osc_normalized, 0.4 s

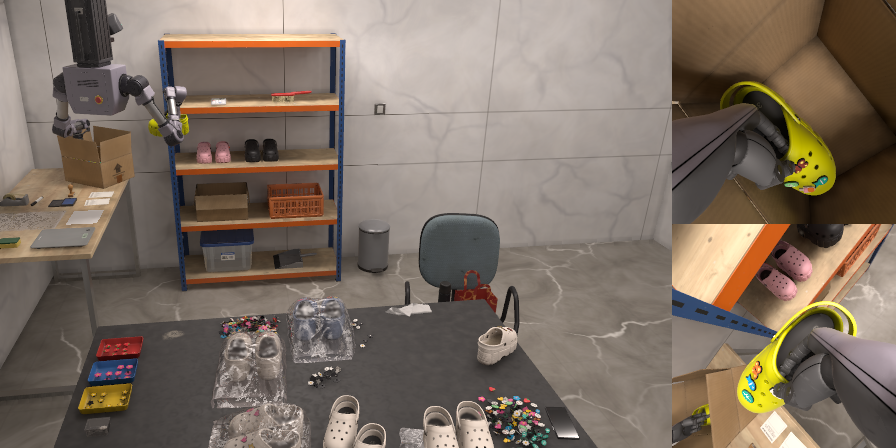R 415 -191 597, -5 88 -48, 54 -38 -75, 0, tips 15 39 124, 21 55 125, 5 53 125, -12 43 55, -28 40 51. L 422 385 291, -23 -73 -64, -15 -62 77, 0, tips 15 -37 123, 21 -52 124, 5 -52 125, -12 -43 55, -28 -41 51. Base. Camera -3137 -1917 1478, 91 16 -39, 18 -98 1

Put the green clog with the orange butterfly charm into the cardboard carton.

[0.000, 0.000, 0.000, 0.000, 0.000, 0.000, 1.00, 0.000, 0.000, 0.000, 0.000, 0.000, 0.000, 0.000, 0.000, 0.000, 0.000, 0.000, 0.000, 0.000, 0.000, 0.000, -0.002, -0.005, -0.169, 0.000, 0.000, 0.000, 1.00, 0.000, 0.000, 0.000, 0.000, 0.000, 0.000, 0.000, 0.000, 0.000, 0.000, 0.000, 0.000, 0.000, 0.000, 0.000, 0.000, 0.000, 0.000]
